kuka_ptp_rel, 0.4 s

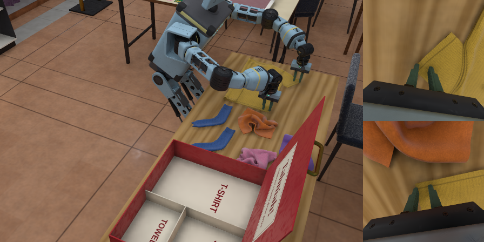R joints 114 36 -99 86 87 -78 -39, 567 -206 814, 0 1 -100, -100 0 0, 25. L joints 118 10 -111 46 -76 75 -56, 663 142 814, 0 0 -100, -100 0 0, 24. Torso joints 381. Base. Camera 783 -1744 2056, -32 67 -67, 90 44 0

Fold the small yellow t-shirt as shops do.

R: PTP_REL {A1 0.08, A2 0.40, A3 0.04, A4 1.10, A5 -0.22, A6 -0.05, A7 0.66}
R: GRIP(16.2)
L: PTP_REL {A1 0.51, A2 0.95, A3 -0.36, A4 2.64, A5 -0.50, A6 -0.58, A7 1.68}
L: GRIP(16.6)
